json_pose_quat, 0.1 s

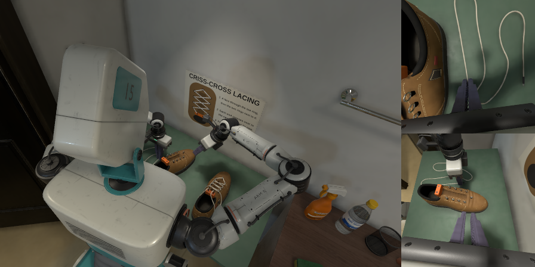R 479 -64 157, 7 47 -88, 94 -33 -10, 14. L 476 145 12, 0 0 -100, 13 99 0, 3. Base. Camera -180 -269 924, 70 21 -68, 37 -92 9
{"right": {"position": [0.479, -0.064, 0.157], "rotation": [0.179, -0.799, -0.549, -0.169], "gripper": 0.014}, "left": {"position": [0.476, 0.145, 0.012], "rotation": [0.000, 0.066, 0.998, 0.001], "gripper": 0.003}, "base": [0.000, 0.000, 0.000]}

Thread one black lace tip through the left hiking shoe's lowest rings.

{"right": {"position": [0.480, -0.062, 0.155]}, "left": {"position": [0.476, 0.145, 0.015], "rotation": [0.000, 0.072, 0.997, 0.000], "gripper": 0.000}}
